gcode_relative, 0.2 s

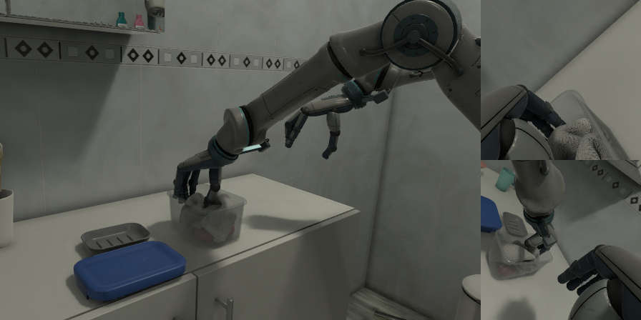R 522 107 995, 18 11 -98, 82 53 21, 70, tips 15 5 122, 21 90 123, 4 90 123, -13 91 120, -28 91 104. L 684 280 866, 8 7 -99, -100 4 -7, 30, tips 16 -28 121, 21 -75 123, 4 -71 122, -12 -73 120, -28 -76 108. Camera 107 865 1167, 60 -76 -24, -77 -63 6

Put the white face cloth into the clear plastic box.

T1 G91 G1 X0.0 Y-0.1 Z0.0 A0.0 B0.0 C0.0 S69.6
T2 G91 G1 X0.0 Y-0.1 Z0.0 A0.0 B0.0 C0.0 S54.2
T2 M100 (thumb) 0.0 6.8 -0.9
T2 M100 (index) 0.0 1.0 -0.3
T2 M100 (middle) 0.0 -1.1 0.2
T2 M100 (ring) 0.5 -1.0 0.0
